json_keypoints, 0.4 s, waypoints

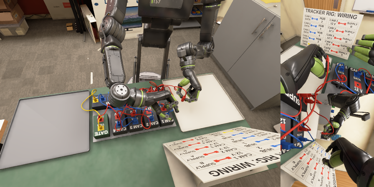R 626 34 169, 48 73 -48, -77 62 15, 13, tips 15 27 124, 15 67 125, 6 43 74, -10 41 66, -22 39 59. L 537 97 130, 55 -36 -75, -61 -79 -7, 2, tips 17 -34 107, 18 -57 108, 6 -46 63, -10 -43 56, -22 -42 51. Base. Camera 856 -102 625, -57 1 -82, -6 100 5
{"right": {"points": [568.3, -53.2, 227.3, 639.3, 24.1, 166.8, 613.6, 44.5, 171.8], "thumb": [14.6, 27.0, 124.1], "index": [15.0, 67.0, 125.3], "middle": [6.0, 43.2, 74.4], "ring": [-9.8, 40.5, 65.6], "little": [-21.6, 38.7, 59.3]}, "left": {"points": [470.6, 140.5, 220.7, 529.8, 88.3, 129.6, 543.5, 106.1, 131.1], "thumb": [17.3, -34.0, 106.6], "index": [18.3, -57.3, 108.2], "middle": [6.3, -45.6, 62.8], "ring": [-10.2, -43.1, 55.6], "little": [-21.8, -41.6, 51.0]}, "base": [0.0, 0.0, 0.000]}

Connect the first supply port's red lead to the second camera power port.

{"right": {"points": [568.4, -53.6, 227.6, 639.3, 23.7, 167.0, 613.8, 44.0, 172.0], "thumb": [14.8, 27.1, 124.1], "index": [14.7, 66.7, 125.2], "middle": [6.0, 43.2, 74.6], "ring": [-9.9, 40.5, 65.5], "little": [-21.4, 38.7, 59.3]}, "left": {"points": [495.4, 64.9, 215.6, 555.1, 13.5, 124.5, 567.6, 29.7, 125.9], "thumb": [18.4, -42.2, 102.4], "index": [19.7, -49.4, 103.5], "middle": [6.3, -45.6, 63.0], "ring": [-10.3, -43.4, 55.4], "little": [-21.4, -41.6, 51.0]}}
